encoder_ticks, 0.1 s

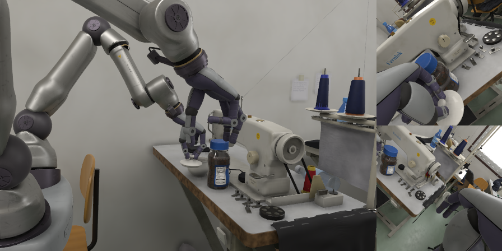R joints -5 -3 121 -23 29 3, 428 -295 257, -1 1 -100, 97 24 -1, 81, tips 16 3 137, 27 100 138, 6 100 138, -11 30 88. L joints -15 29 127 -105 27 108, 522 116 108, -5 2 -100, -100 0 5, 11, tips 17 -38 137, 24 -67 137, 6 -64 138, -11 -28 70. Camera 183 -905 394, 30 94 -17, 95 -30 2
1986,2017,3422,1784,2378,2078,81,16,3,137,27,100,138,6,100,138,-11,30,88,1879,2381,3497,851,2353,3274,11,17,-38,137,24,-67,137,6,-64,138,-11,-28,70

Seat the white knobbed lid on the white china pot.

1986,2017,3422,1782,2378,2079,80,16,2,137,27,100,138,5,100,138,-11,30,87,1938,2368,3457,916,2339,3193,0,17,-57,130,23,-58,134,5,-53,133,-11,-28,70
